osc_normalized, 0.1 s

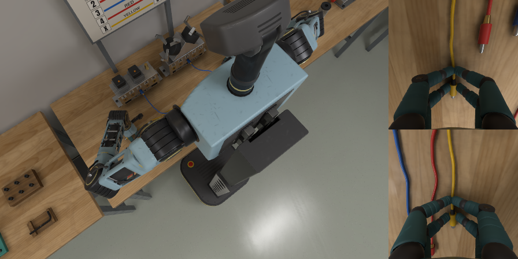R 345 -329 12, 0 0 -100, 99 13 0, 0, tips 19 -9 127, 19 4 126, -19 11 129, -19 -12 129. L 348 313 13, 0 0 -100, -100 -3 0, 0, tips 19 8 127, 19 -5 127, -19 -11 129, -19 12 129. Base. Camera -114 265 1147, 25 -18 -95, -60 -80 -1

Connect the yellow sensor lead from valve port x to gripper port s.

[0.004, 0.009, 0.036, 0.000, 0.001, 0.028, 1.00, 0.000, 0.000, 0.000, 0.000, 0.000, 0.000, 0.000, 0.000, 0.000, 0.000, 0.000, 0.000, 0.004, -0.014, 0.036, 0.000, 0.001, -0.042, 1.00, 0.000, 0.000, 0.000, 0.000, 0.000, 0.000, 0.000, 0.000, 0.000, 0.000, 0.000, 0.000, 0.000, 0.000, 0.000]
